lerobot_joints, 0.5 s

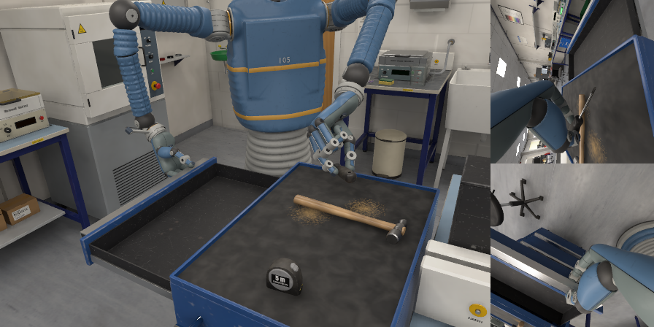R joints 116 54 -23 112 -91 56 171, 488 -502 923, 78 62 2, 1 1 -100, 7, tips 27 60 196, 37 95 199, 8 90 197, -22 92 193. L joints 107 0 38 68 -18 3 -89, 919 -93 1058, 72 4 -69, -5 100 0, 10, tips 26 -49 197, 29 -98 199, 11 -71 102, -19 -68 90. Torso joints 402. Camera 1835 -560 1540, -89 18 -42, 22 97 -5
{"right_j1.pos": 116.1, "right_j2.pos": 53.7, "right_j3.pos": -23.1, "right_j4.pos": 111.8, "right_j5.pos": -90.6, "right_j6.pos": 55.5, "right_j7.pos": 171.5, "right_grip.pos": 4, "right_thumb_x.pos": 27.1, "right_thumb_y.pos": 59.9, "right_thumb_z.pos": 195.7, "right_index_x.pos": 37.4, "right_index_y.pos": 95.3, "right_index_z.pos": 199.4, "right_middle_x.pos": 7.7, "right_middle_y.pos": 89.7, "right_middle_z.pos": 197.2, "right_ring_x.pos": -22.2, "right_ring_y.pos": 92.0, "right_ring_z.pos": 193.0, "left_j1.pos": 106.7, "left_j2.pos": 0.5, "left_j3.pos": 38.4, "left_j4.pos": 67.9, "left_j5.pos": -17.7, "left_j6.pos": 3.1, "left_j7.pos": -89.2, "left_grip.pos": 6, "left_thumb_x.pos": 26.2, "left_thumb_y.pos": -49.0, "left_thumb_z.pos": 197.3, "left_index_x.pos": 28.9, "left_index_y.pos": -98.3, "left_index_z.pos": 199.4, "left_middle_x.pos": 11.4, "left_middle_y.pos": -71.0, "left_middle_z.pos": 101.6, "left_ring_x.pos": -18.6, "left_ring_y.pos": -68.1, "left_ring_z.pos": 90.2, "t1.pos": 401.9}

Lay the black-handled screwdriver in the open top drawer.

{"right_j1.pos": 116.5, "right_j2.pos": 53.1, "right_j3.pos": -23.6, "right_j4.pos": 112.1, "right_j5.pos": -89.9, "right_j6.pos": 54.7, "right_j7.pos": 171.2, "right_grip.pos": 0, "right_thumb_x.pos": 30.0, "right_thumb_y.pos": 82.0, "right_thumb_z.pos": 188.5, "right_index_x.pos": 36.8, "right_index_y.pos": 77.7, "right_index_z.pos": 193.1, "right_middle_x.pos": 7.8, "right_middle_y.pos": 88.0, "right_middle_z.pos": 196.4, "right_ring_x.pos": -21.8, "right_ring_y.pos": 89.2, "right_ring_z.pos": 192.0, "left_j1.pos": 104.1, "left_j2.pos": -2.5, "left_j3.pos": 46.9, "left_j4.pos": 70.3, "left_j5.pos": -24.0, "left_j6.pos": 0.0, "left_j7.pos": -92.9, "left_grip.pos": 0, "left_thumb_x.pos": 30.7, "left_thumb_y.pos": -78.0, "left_thumb_z.pos": 188.3, "left_index_x.pos": 33.6, "left_index_y.pos": -70.3, "left_index_z.pos": 189.2, "left_middle_x.pos": 11.3, "left_middle_y.pos": -71.1, "left_middle_z.pos": 101.5, "left_ring_x.pos": -18.6, "left_ring_y.pos": -68.1, "left_ring_z.pos": 90.0, "t1.pos": 401.8}
